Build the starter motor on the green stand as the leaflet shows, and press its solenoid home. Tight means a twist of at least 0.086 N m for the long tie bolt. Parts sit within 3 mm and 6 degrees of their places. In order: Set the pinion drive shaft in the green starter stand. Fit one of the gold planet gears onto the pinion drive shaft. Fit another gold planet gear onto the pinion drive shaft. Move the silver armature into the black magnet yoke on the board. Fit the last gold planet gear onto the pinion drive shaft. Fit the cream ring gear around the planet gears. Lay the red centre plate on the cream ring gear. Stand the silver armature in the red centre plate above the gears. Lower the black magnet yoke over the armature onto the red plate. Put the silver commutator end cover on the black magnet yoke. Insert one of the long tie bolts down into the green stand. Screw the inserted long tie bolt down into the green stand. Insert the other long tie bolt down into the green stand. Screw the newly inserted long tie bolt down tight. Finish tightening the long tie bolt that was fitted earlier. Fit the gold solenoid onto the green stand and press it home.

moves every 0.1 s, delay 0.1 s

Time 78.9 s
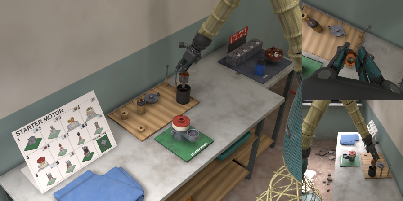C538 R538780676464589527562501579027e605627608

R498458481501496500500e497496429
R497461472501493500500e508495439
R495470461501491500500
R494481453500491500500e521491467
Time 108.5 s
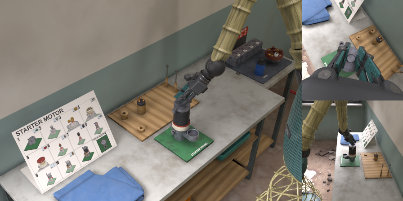C538 R530777600439579501501499600025e618629636

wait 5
R500500500500500500510
R500500500500500500508
hold
hold
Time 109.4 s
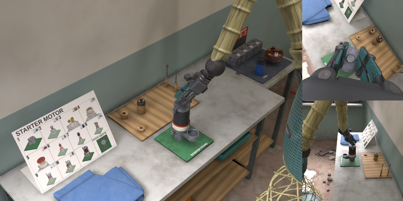C538 R530777600439579501501500600033e618629636

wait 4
R500499499
R501499498
hold
hold
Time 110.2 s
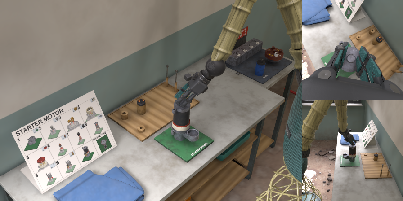C538 R530776600439579501501499600033e618629636

R500498500
R500491500
R500483501
R501475510500498499500
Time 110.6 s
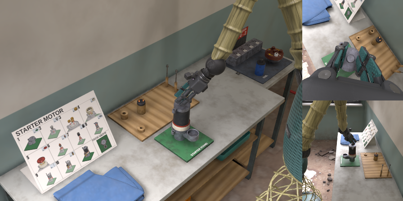C538 R530773600439579501501500600033e622626633

R501473522500496498500
R501486533500491495500
R500502539500487492500
R499510539501485491500
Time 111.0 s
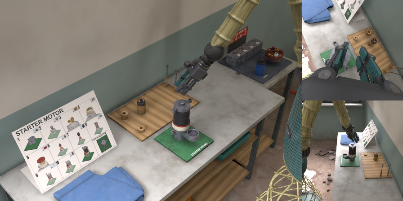C538 R530767613445583493488500599033e631621630

R500510537502484492500
R502508535503484492500
R502508535503484492500e485506501
R501509535503484492500e484508504
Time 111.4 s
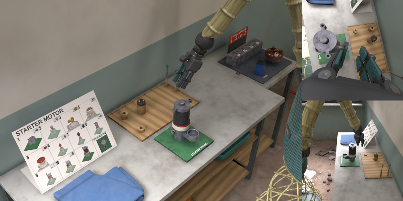C538 R530771630458590484464500593033e627623631

R501510536504485492500e482509504
R501510536505485492500
R501509535505484492497
R501509535505484492500
